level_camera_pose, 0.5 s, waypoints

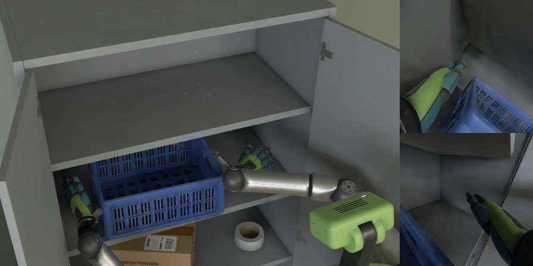R 144 1231 1532, -12 79 61, 73 -34 59, 30, tips 55 104 74, 27 144 97, 4 153 102, -17 145 97, -39 121 88. L -332 1213 1408, 38 12 92, 87 29 -40, 30, tips 56 -104 75, 27 -143 97, 4 -153 102, -17 -145 97, -40 -123 85. Camera 1357, 0 58 82, 100 0 0
R536808633488579561573466559030t500500500i500500500m500500500r500500500l500500500 L417803602538512592587529460030t500500500i500500500m500500500r500500500l500500500

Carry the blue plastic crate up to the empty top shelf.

R531806663465556575571464561030i500499501m500499500r500499500l500499500 L417808599540500592590518461030l500501500
